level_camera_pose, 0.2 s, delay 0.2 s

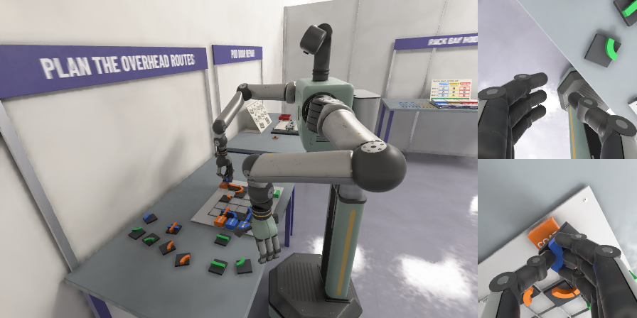R -117 651 1198, 4 100 4, 79 -6 60, 6, tips 0 -11 144, 23 6 146, 0 13 147, -23 6 146. L 47 588 554, 3 100 -5, -36 5 93, 25, tips 0 22 144, 23 -20 146, 0 -20 146, -23 -20 146. Base. Camera 1550, -2 41 91, 100 6 0
R471663550504600504579494560006t500500500i500500500m500500500r500500500 L512647388503600495464505593025t500500500i500500500m500500500r500500500 B500500500

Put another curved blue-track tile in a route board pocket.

R469663520500600506517495598000t500520490i500490495m500485494r500491495
